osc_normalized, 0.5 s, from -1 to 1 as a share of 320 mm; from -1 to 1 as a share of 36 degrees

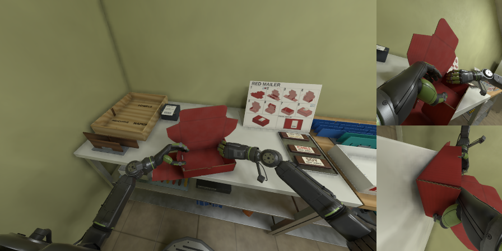R 553 -97 52, 80 27 -53, -31 95 1, 16, tips 15 31 123, 21 64 125, 4 61 125, -12 59 122, -28 60 109. L 439 94 90, 8 -96 -26, -90 5 -44, 42, tips 15 -19 124, 21 -76 126, 4 -76 125, -13 -77 122, -28 -77 109. Base. Camera 103 15 579, 74 14 -66, 18 -98 0

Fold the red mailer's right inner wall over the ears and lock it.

[0.002, -0.006, -0.002, 0.000, 0.000, 0.000, 1.00, 0.006, 0.047, -0.021, -0.001, -0.032, -0.012, 0.002, -0.019, -0.007, 0.000, -0.015, -0.003, 0.000, -0.006, 0.000, 0.000, 0.000, 0.000, 0.000, 0.000, 0.000, 0.02, -0.002, 0.004, -0.001, 0.000, 0.000, 0.000, 0.000, 0.000, 0.000, 0.000, 0.000, 0.000, 0.004, 0.002, 0.002, 0.000, 0.000, 0.000]
